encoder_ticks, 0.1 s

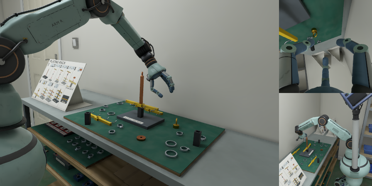R joints -1 44 70 -45 63 75, 619 -143 164, 6 -63 -78, 63 -58 52, 62, tips 0 -39 147, 34 20 146, -33 19 146. Torso joints 271. Base. Camera -156 -604 356, 75 62 -23, 64 -76 4
2032,2553,2846,1535,2767,2898,62,0,-39,147,34,20,146,-33,19,146,271,0,0,2048

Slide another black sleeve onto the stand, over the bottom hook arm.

2094,2525,2937,1469,2683,3061,62,0,-39,147,34,19,147,-33,20,146,271,0,0,2048
